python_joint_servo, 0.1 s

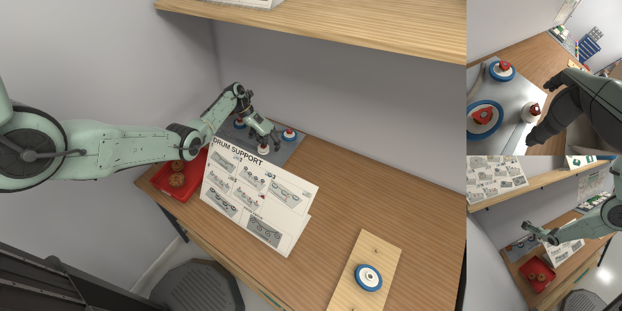R joints -12 40 48 -36 -94 98, 723 5 95, 0 0 -100, 6 -100 0, 115, tips 20 -13 147, 30 122 150, 8 126 150, -13 48 79. Torso joints 786. Base. Camera 123 -403 855, 45 47 -76, 62 -77 -10
arm.servo_j([-0.202, 0.698, 0.839, -0.637, -1.633, 1.706])
arm.gripper.move(0.115)
arm.move_thumb(0.020, -0.013, 0.147)
arm.move_index(0.030, 0.122, 0.150)
arm.move_middle(0.008, 0.126, 0.150)
arm.move_ring(-0.013, 0.048, 0.079)
torso.move(0.786)
base.move(0.000, 0.000, 0.000)

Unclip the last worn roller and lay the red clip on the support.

arm.servo_j([-0.216, 0.689, 0.861, -0.640, -1.621, 1.668])
arm.gripper.move(0.102)
arm.move_thumb(0.019, -0.002, 0.149)
arm.move_index(0.030, 0.118, 0.150)
arm.move_middle(0.008, 0.120, 0.150)
arm.move_ring(-0.013, 0.048, 0.080)
